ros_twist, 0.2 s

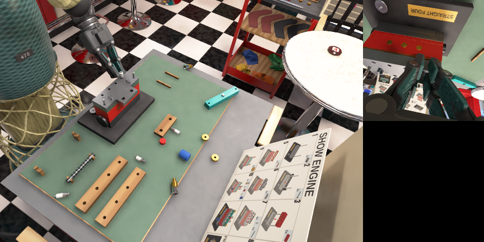R 485 138 151, 64 -6 -77, 10 99 0, 11. Base. Camera 970 -283 724, -27 54 -80, 82 56 10

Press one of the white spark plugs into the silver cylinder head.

twist: {linear: {x: -0.004, y: 0.003, z: -0.007}, angular: {x: 0.00, y: 0.00, z: 0.00}}
gripper: {position: 0.000}
cmd_vel: {linear: {x: 0.000, y: 0.000}, angular: {z: 0.00}}
